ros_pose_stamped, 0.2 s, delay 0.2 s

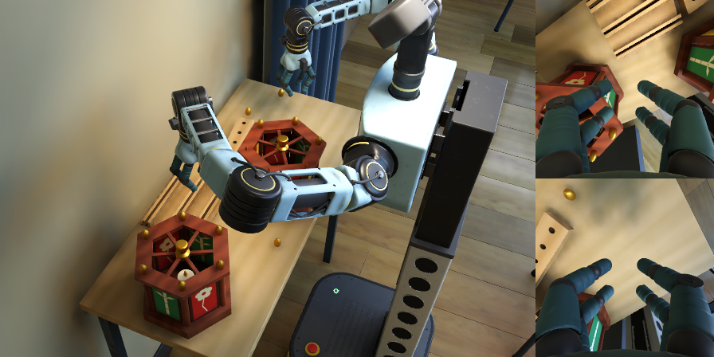R 400 -287 148, -1 1 -100, -65 -76 0, 27, tips 19 -22 131, 19 22 131, -19 22 131, -19 -22 131. L 444 239 245, 0 0 -100, -48 -88 0, 28, tips 18 22 131, 19 -22 131, -19 -22 131, -19 22 131. Base. Camera -65 1085 1285, 25 -64 -73, -92 -39 2
right_pose: {position: {x: 0.3999, y: -0.2870, z: 0.1477}, orientation: {x: -0.938, y: 0.345, z: 0.005, w: 0.003}}
right_gripper: {position: 0.0275}
right_thumb: {thumb_x: 0.0187, thumb_y: -0.0220, thumb_z: 0.1310}
right_index: {index_x: 0.0186, index_y: 0.0217, index_z: 0.1309}
right_middle: {middle_x: -0.0186, middle_y: 0.0221, middle_z: 0.1310}
right_ring: {ring_x: -0.0186, ring_y: -0.0218, ring_z: 0.1312}
left_pose: {position: {x: 0.4438, y: 0.2390, z: 0.2454}, orientation: {x: 0.969, y: -0.249, z: 0.001, w: 0.001}}
left_gripper: {position: 0.0278}
left_thumb: {thumb_x: 0.0185, thumb_y: 0.0219, thumb_z: 0.1308}
left_index: {index_x: 0.0186, index_y: -0.0221, index_z: 0.1311}
left_middle: {middle_x: -0.0186, middle_y: -0.0219, middle_z: 0.1313}
left_ring: {ring_x: -0.0186, ring_y: 0.0216, ring_z: 0.1311}
base: {forward: 0.0000, left: 0.0000, turn_left: 0.000}

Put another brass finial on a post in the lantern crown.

right_pose: {position: {x: 0.4536, y: -0.3814, z: 0.0803}, orientation: {x: -0.995, y: 0.098, z: 0.003, w: 0.000}}
right_gripper: {position: 0.0272}
right_thumb: {thumb_x: 0.0187, thumb_y: -0.0215, thumb_z: 0.1316}
right_index: {index_x: 0.0186, index_y: 0.0215, index_z: 0.1306}
right_middle: {middle_x: -0.0186, middle_y: 0.0225, middle_z: 0.1312}
right_ring: {ring_x: -0.0186, ring_y: -0.0222, ring_z: 0.1313}
left_pose: {position: {x: 0.4440, y: 0.2389, z: 0.2452}, orientation: {x: 0.968, y: -0.249, z: 0.000, w: 0.001}}
left_gripper: {position: 0.0275}
left_index: {index_x: 0.0186, index_y: -0.0217, index_z: 0.1310}
left_middle: {middle_x: -0.0186, middle_y: -0.0215, middle_z: 0.1312}
left_ring: {ring_x: -0.0186, ring_y: 0.0217, ring_z: 0.1310}
base: {forward: -0.0001, left: 0.0001, turn_left: 0.000}
